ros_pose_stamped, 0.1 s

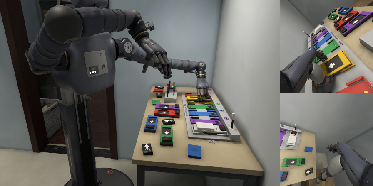R 440 32 1159, 0 0 -100, 100 0 0, 96, tips 15 -12 123, 21 106 124, 4 106 125, -13 107 122, -28 104 102. L 394 625 857, 5 -3 -100, -52 86 -5, 52, tips 15 -12 124, 23 -79 125, 6 -79 125, -10 -43 56, -22 -42 51. Base. Camera 861 -589 1346, -59 73 -34, 78 63 -1
right_pose: {position: {x: 0.4395, y: 0.0324, z: 1.1586}, orientation: {x: -0.707, y: -0.707, z: 0.000, w: 0.000}}
right_gripper: {position: 0.0960}
right_thumb: {thumb_x: 0.0149, thumb_y: -0.0120, thumb_z: 0.1231}
right_index: {index_x: 0.0211, index_y: 0.1056, index_z: 0.1242}
right_middle: {middle_x: 0.0039, middle_y: 0.1063, middle_z: 0.1253}
right_ring: {ring_x: -0.0125, ring_y: 0.1067, ring_z: 0.1216}
right_little: {little_x: -0.0281, little_y: 0.1043, little_z: 0.1022}
left_pose: {position: {x: 0.3942, y: 0.6255, z: 0.8568}, orientation: {x: -0.268, y: 0.963, z: -0.022, w: 0.021}}
left_gripper: {position: 0.0518}
left_thumb: {thumb_x: 0.0148, thumb_y: -0.0120, thumb_z: 0.1243}
left_index: {index_x: 0.0234, index_y: -0.0786, index_z: 0.1254}
left_middle: {middle_x: 0.0061, middle_y: -0.0789, middle_z: 0.1250}
left_ring: {ring_x: -0.0099, ring_y: -0.0429, ring_z: 0.0559}
left_little: {little_x: -0.0220, little_y: -0.0422, little_z: 0.0507}
base: {forward: 0.0000, left: 0.0000, turn_left: 0.000}

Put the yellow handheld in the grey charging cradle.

right_pose: {position: {x: 0.4394, y: 0.0322, z: 1.1587}, orientation: {x: -0.707, y: -0.707, z: 0.000, w: 0.000}}
left_pose: {position: {x: 0.3953, y: 0.6241, z: 0.8546}, orientation: {x: -0.268, y: 0.963, z: -0.002, w: 0.013}}
left_gripper: {position: 0.0370}
left_thumb: {thumb_x: 0.0174, thumb_y: -0.0471, thumb_z: 0.1155}
left_index: {index_x: 0.0219, index_y: -0.0601, index_z: 0.1221}
left_middle: {middle_x: 0.0059, middle_y: -0.0604, middle_z: 0.1200}
left_ring: {ring_x: -0.0100, ring_y: -0.0431, ring_z: 0.0558}
left_little: {little_x: -0.0216, little_y: -0.0422, little_z: 0.0506}
